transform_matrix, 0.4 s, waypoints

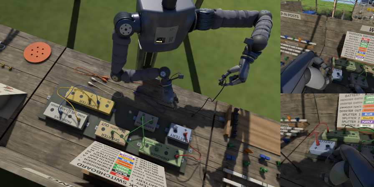R 440 51 114, 34 58 -74, 86 -50 0, 16, tips 15 25 125, 15 69 126, 6 43 74, -10 40 66, -21 39 60. L 455 201 399, 0 -67 -74, -100 0 0, 2, tips 15 -36 124, 16 -60 126, 7 -45 63, -10 -43 56, -22 -42 51. Base. Camera 765 -330 1081, -41 16 -90, 19 98 9
right matrix: 0.373 0.864 0.337 0.440 0.645 -0.503 0.576 0.051 0.667 0.003 -0.745 0.114; gripper: 0.016; thumb: 0.015 0.025 0.125; index: 0.015 0.069 0.126; middle: 0.006 0.043 0.074; ring: -0.010 0.040 0.066; little: -0.021 0.039 0.060
left matrix: 0.001 -1.000 0.002 0.455 -0.744 -0.002 -0.669 0.201 0.669 -0.001 -0.744 0.399; gripper: 0.002; thumb: 0.015 -0.036 0.124; index: 0.016 -0.060 0.126; middle: 0.007 -0.045 0.063; ring: -0.010 -0.043 0.056; little: -0.022 -0.042 0.051
base: 0.000 0.000 0.000

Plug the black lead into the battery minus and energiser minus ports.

right matrix: 0.376 0.864 0.334 0.494 0.627 -0.503 0.595 0.155 0.683 -0.014 -0.731 0.056; index: 0.015 0.069 0.125; middle: 0.006 0.043 0.075
left matrix: 0.001 -1.000 0.002 0.455 -0.743 -0.002 -0.669 0.201 0.669 -0.001 -0.743 0.399; gripper: 0.000; thumb: 0.015 -0.047 0.120; index: 0.018 -0.048 0.122; middle: 0.006 -0.045 0.063
